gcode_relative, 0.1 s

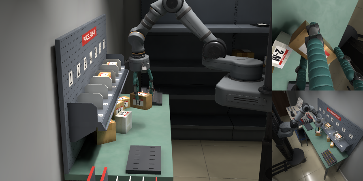R 560 9 164, -3 -12 -99, -14 -98 13, 77. Camera -175 1602 706, 42 -86 -29, -90 -43 -1

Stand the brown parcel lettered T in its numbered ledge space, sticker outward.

G91 G1 X-6.3 Y24.5 Z14.3 A0.4 B0.5 C7.2 S71.9
